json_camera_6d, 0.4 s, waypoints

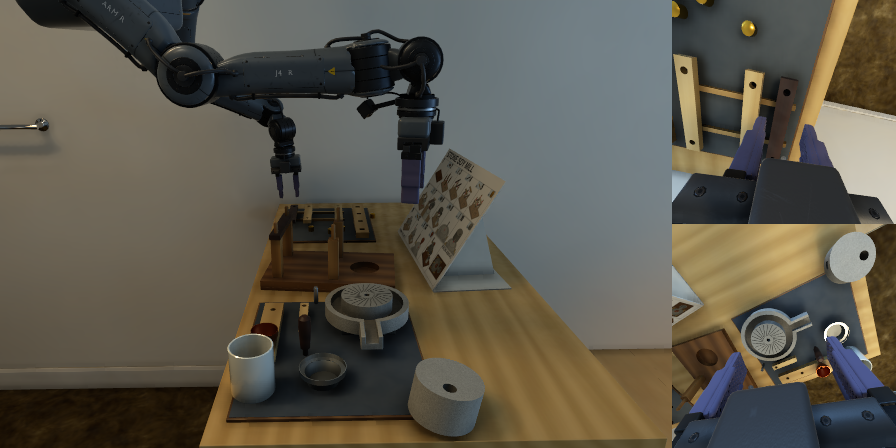R 133 -62 849, 1 95 32, -24 31 -92, 94. L -153 -101 1621, 7 94 33, -100 8 0, 41. Base. Camera 528, -1 -95 -32
{"right": {"position": [0.133, -0.062, 0.849], "rotation": [0.971, 0.069, -0.228, -0.238, 0.312, -0.920], "gripper": 0.094}, "left": {"position": [-0.153, -0.101, 1.621], "rotation": [0.028, 0.330, -0.943, -0.997, 0.080, -0.002], "gripper": 0.041}, "base": [0.000, 0.000, 0.000]}

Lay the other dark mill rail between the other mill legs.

{"right": {"position": [0.133, -0.062, 0.849], "rotation": [0.971, 0.070, -0.228, -0.238, 0.312, -0.920], "gripper": 0.094}, "left": {"position": [-0.147, -0.084, 1.675], "rotation": [0.013, 0.323, -0.946, -1.000, 0.013, -0.009], "gripper": 0.041}, "base": [0.000, 0.000, 0.000]}
